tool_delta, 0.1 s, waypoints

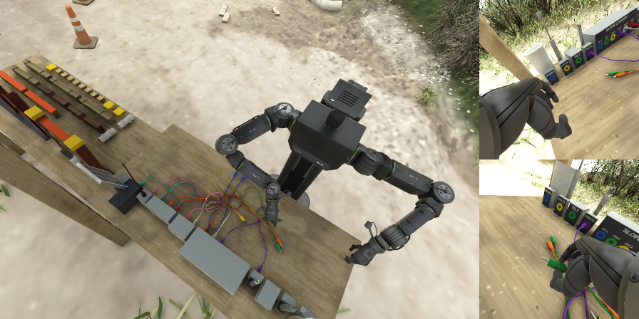R 288 1127 342, 33 94 -8, -24 0 -97, 3, tips 14 28 90, 15 49 91, 5 38 53, -8 35 48, -18 34 43. L 561 1009 169, -20 97 17, 63 0 77, 15, tips 14 -20 90, 14 -59 91, 5 -36 62, -8 -34 55, -18 -33 50. Base. Camera 1182, 8 85 52, 100 -9 0

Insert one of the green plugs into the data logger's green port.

R500500500499500501497t504523485i505478484m500500500r500500501l500500500 L501499500500500500501t500500500m500500500r500500499l500500500 B499500500
